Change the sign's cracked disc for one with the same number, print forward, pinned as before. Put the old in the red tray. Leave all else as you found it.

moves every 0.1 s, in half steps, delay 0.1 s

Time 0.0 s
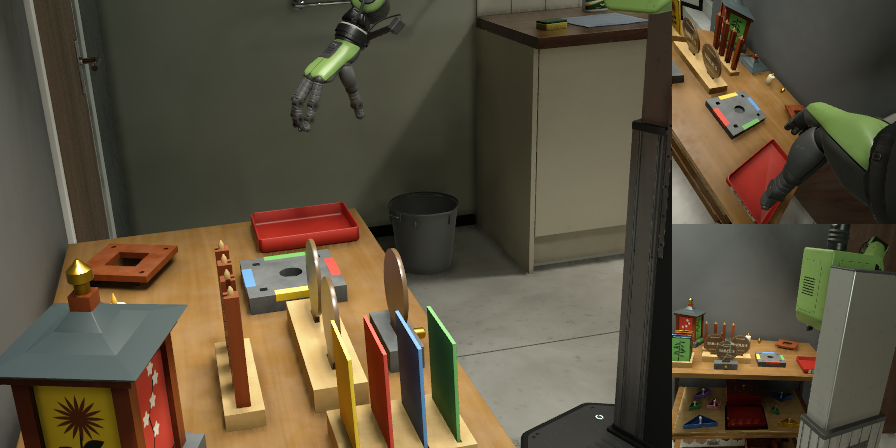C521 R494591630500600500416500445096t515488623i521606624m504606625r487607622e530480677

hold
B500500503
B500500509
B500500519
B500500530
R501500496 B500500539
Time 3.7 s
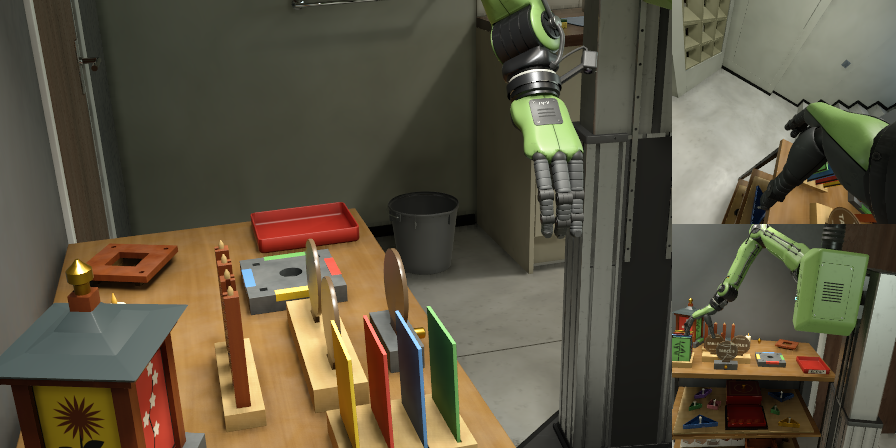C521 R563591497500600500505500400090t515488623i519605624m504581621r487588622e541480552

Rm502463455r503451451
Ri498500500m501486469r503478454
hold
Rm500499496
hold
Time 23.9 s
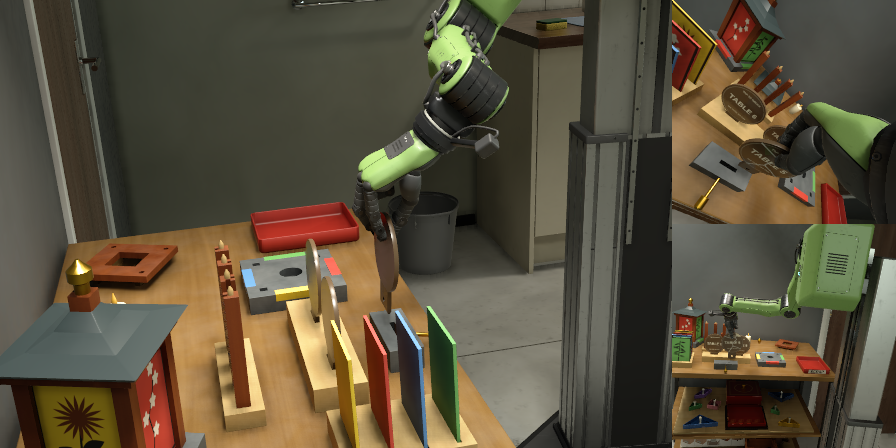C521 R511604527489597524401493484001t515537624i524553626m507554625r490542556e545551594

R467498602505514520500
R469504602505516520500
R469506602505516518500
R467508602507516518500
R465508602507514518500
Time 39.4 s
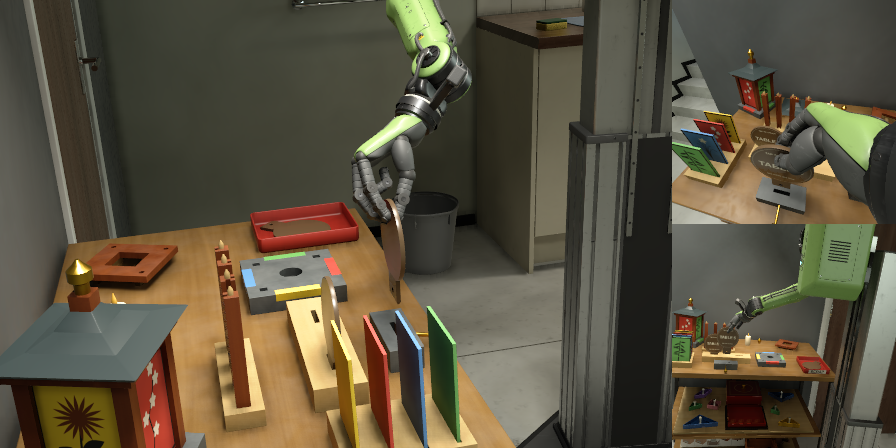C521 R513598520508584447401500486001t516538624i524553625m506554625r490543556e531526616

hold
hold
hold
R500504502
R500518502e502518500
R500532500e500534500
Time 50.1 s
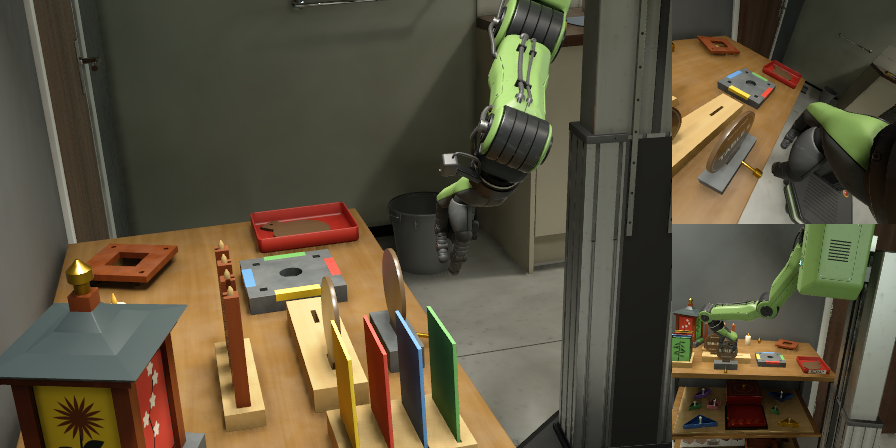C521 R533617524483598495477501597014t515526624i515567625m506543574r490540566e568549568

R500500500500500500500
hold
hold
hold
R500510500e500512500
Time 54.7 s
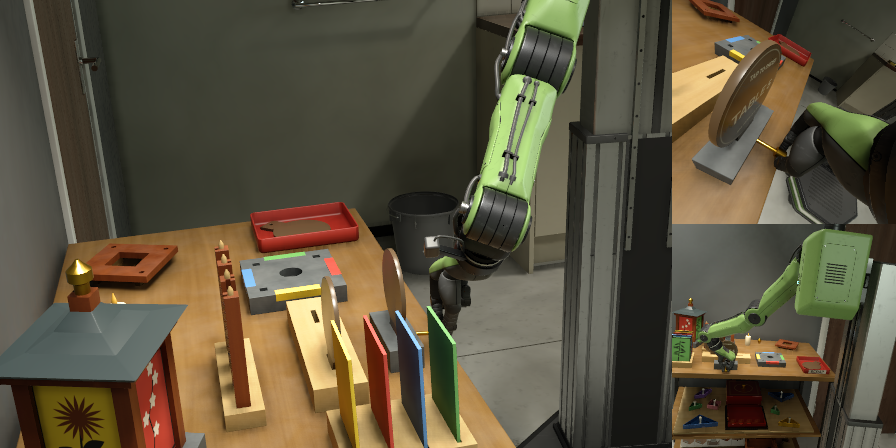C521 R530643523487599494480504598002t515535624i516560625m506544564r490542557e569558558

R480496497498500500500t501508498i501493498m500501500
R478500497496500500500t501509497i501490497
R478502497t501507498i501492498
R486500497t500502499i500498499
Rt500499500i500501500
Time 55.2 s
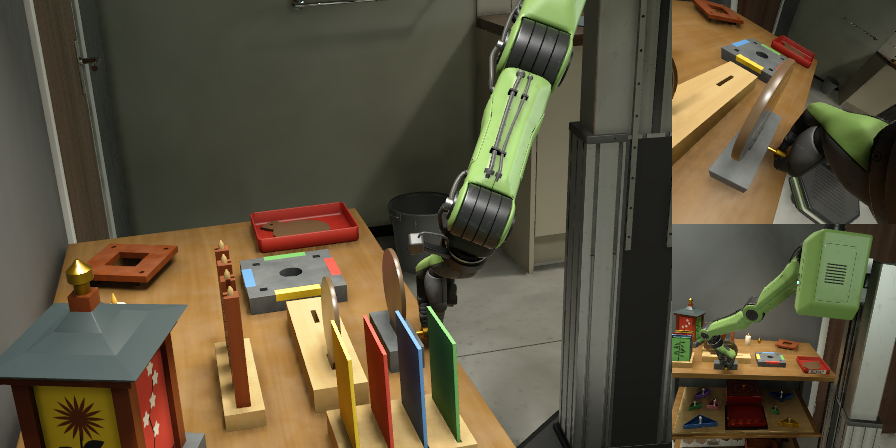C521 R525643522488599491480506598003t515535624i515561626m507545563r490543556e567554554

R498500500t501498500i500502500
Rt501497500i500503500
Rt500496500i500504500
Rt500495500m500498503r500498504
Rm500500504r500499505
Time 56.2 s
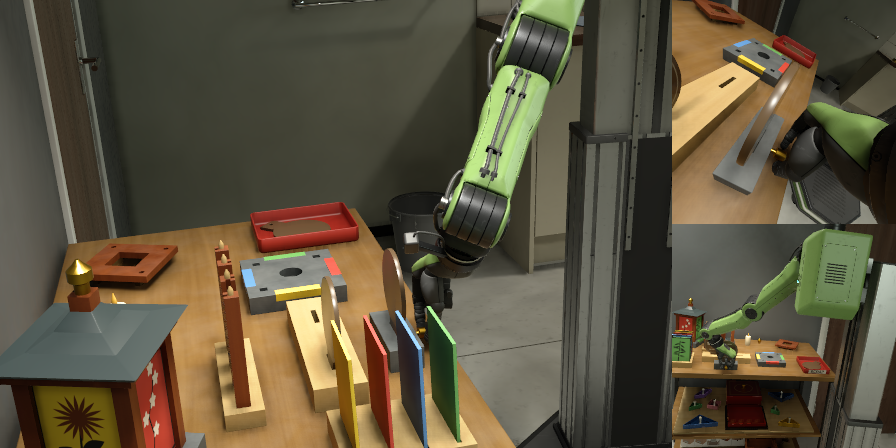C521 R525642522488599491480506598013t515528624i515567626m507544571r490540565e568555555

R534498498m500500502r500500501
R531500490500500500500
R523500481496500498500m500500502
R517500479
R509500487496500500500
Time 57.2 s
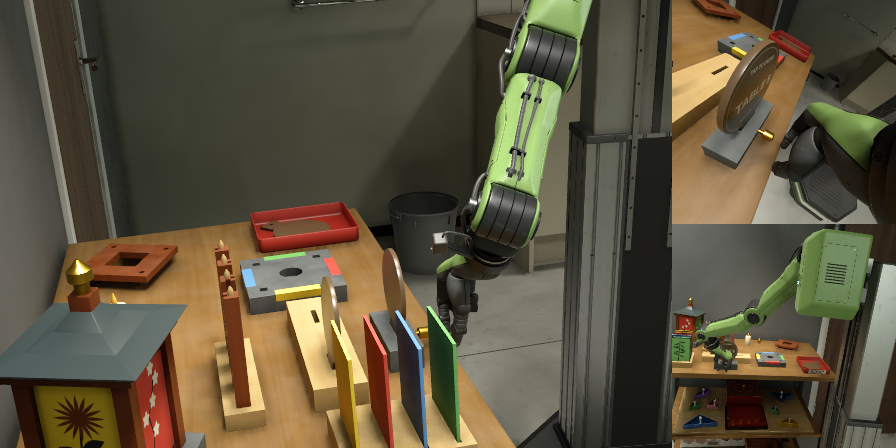C521 R533642519488599490480508598013t515528624i515567626m507544574r490540566e571558556

R476498496
R474496496498502500500
R480496497
R488496497
hold
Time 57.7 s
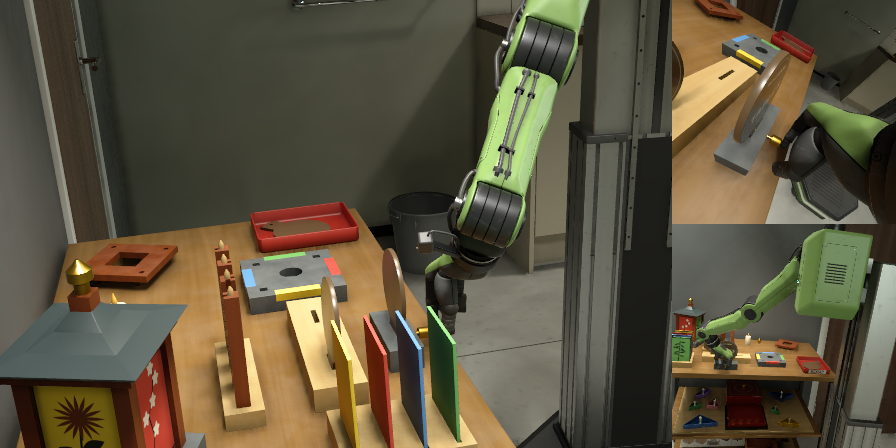C521 R528642518488599489481509598013t515528624i515567626m507544574r490540566e569554553

R500498500
hold
hold
hold
R498500500
hold
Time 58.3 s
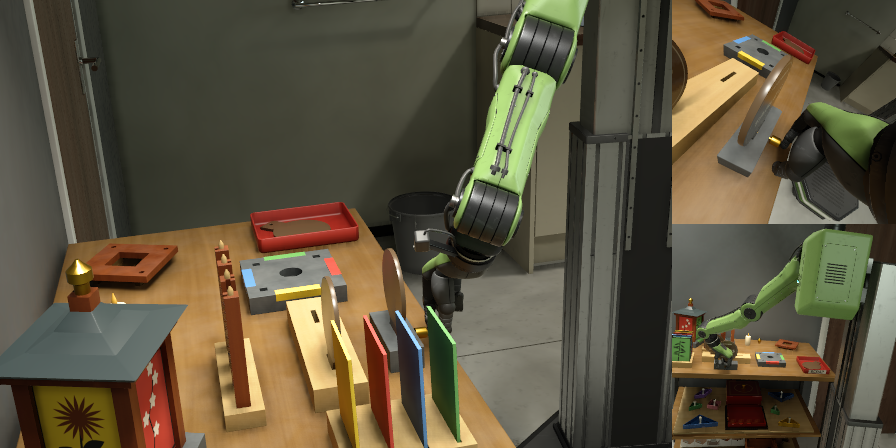C521 R528641518488599489481509598013t515528624i515567626m507544574r490540566e569554553

R498500500
hold
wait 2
R506492500504498498500t500491500i500508499
R514482501508500499500t500486500i500513499
R522470505514504495500i500512500
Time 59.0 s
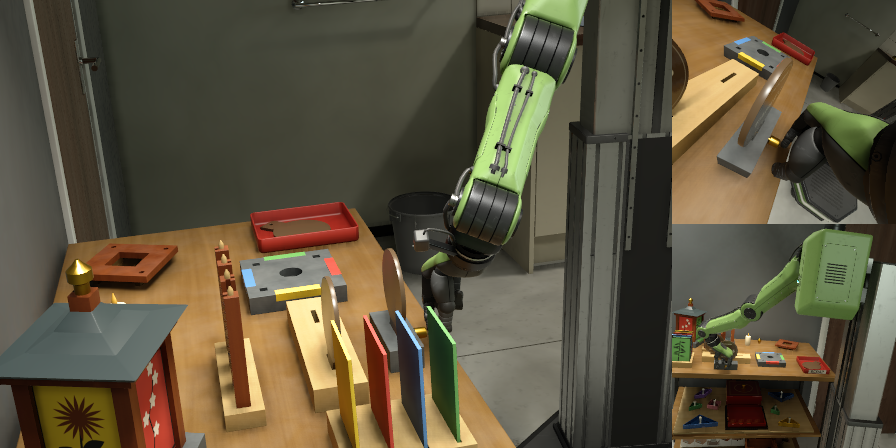C521 R528640518489599490480507598020t515523624i515571625m507544574r490540566e568554553

R525460512521510491500t500493500
R527452512525514488500
R529450514527514486500
R527450514525514486500
R525452516523514487500
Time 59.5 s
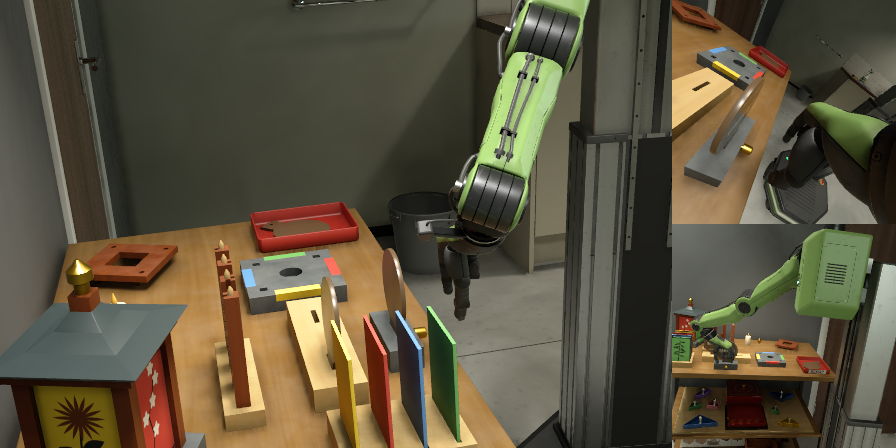C521 R536628522500599513491487599034t515513624i515580626m507544574r490540566e569547546

R521462513519512489500
R517474511512508493500
R510486505506504496500
R502494502502502498500
hold
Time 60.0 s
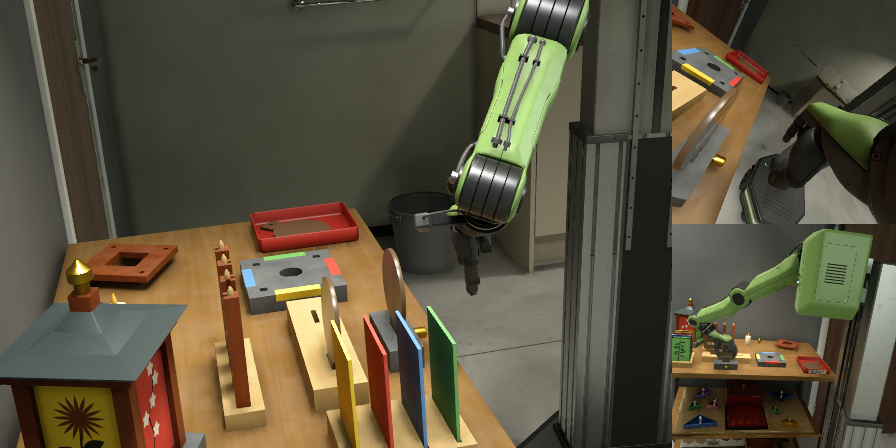C521 R540622524506597522496478598034t515513624i515580626m507544574r490540566e569541541

hold
hold
hold
hold
hold
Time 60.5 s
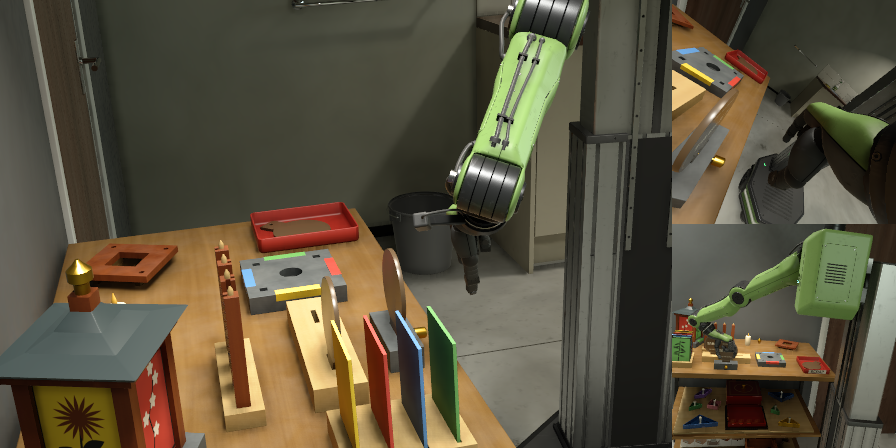C521 R539622524507597522496478598034t515513624i515580626m507544574r490540566e569541541

hold
hold
R502500500
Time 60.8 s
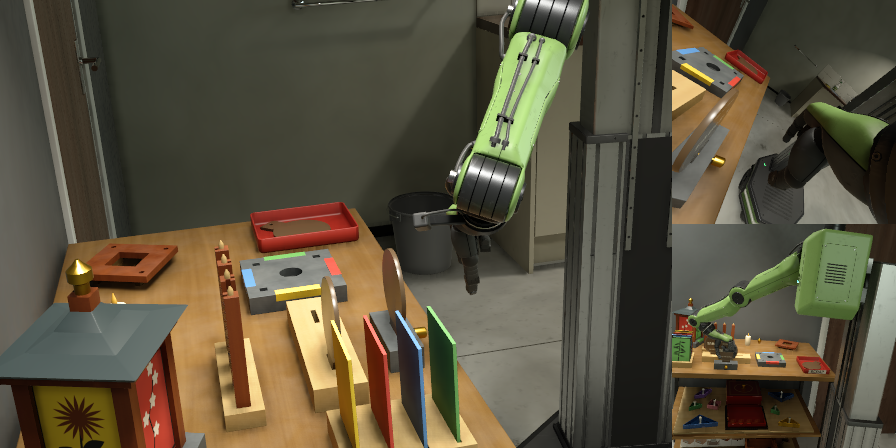C521 R539622524507597522496478598034t515513624i515580626m507544574r490540566e569541541

done
